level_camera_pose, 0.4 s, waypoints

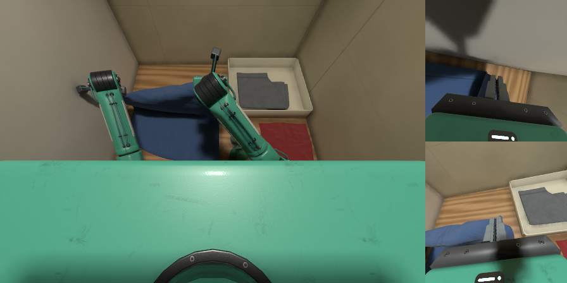R -8 471 470, -1 62 79, 100 1 1, 4. L -432 584 491, -34 83 44, 0 -47 88, 4. Base. Head 0 66. Camera 748, 0 91 40, 100 0 0
R498618367499562579600501501004 L392646373466583544500453588004 B500500500 E500500

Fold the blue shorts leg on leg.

R498616380498562579600501501000 L392644380466585541500456590006 E499500
